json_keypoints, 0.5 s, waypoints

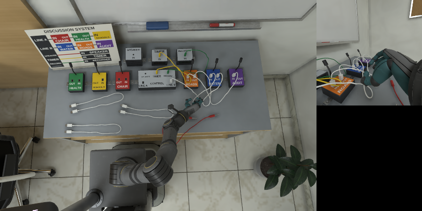R 418 -368 142, 80 -20 -56, -1 -94 33, 14, tips 14 21 90, 14 58 91, 5 37 63. Base. Camera 117 -148 1280, 23 -3 -97, -4 -100 2
{"arm": {"points": [321.5, -343.7, 209.1, 418.1, -352.2, 136.6, 417.8, -384.0, 147.6], "thumb": [13.7, 21.1, 90.3], "index": [14.2, 57.9, 91.0], "middle": [5.0, 36.8, 62.5]}, "base": [0.0, 0.0, 0.000]}

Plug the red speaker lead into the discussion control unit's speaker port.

{"arm": {"points": [298.4, -349.9, 179.9, 379.5, -400.6, 105.4, 359.4, -427.7, 109.8], "thumb": [13.9, 20.8, 89.8], "index": [14.0, 57.8, 90.9], "middle": [4.7, 37.1, 62.0]}, "base": [0.0, 0.2, 0.000]}
